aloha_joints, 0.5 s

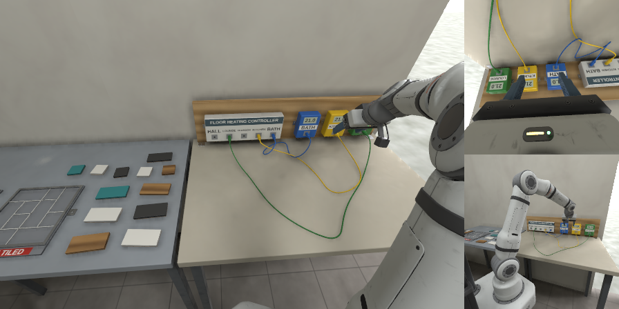R joints 13 16 98 31 37 -52, 677 -73 175, 59 19 -79, -31 95 0, 69. Torso joints 367. Base. Head 14 40. Camera 6 171 558, 74 19 -64, 24 -97 0
[0.232, 0.274, 1.702, 0.548, 0.650, -0.900, 0.63, 0.367, 0.000, 0.000, 0.000, 0.246, 0.699]

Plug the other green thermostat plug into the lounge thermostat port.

done
